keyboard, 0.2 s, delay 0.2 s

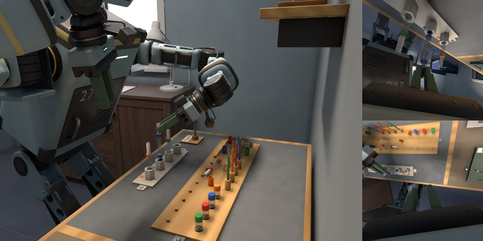R -160 132 593, 10 97 22, -16 24 -96, 26. L -69 276 821, -85 53 -9, 11 0 -99, 9. Base. Camera 414, -1 30 96, 100 2 0

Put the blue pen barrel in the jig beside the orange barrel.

L> f4 x9
